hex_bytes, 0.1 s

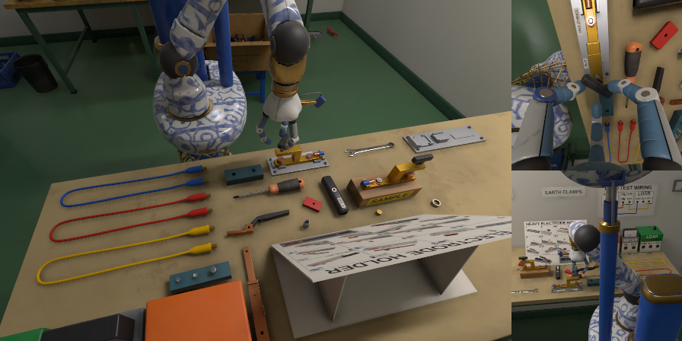R 67 465 479, 0 100 -1, -40 -1 -91, 38, tips 0 -27 147, 23 14 147, -23 14 146. Base. Camera 583, 1 78 62, 100 -1 0

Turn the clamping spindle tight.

7ED7D58007FF7EEAE2BE2800800800800800800800800800800800800
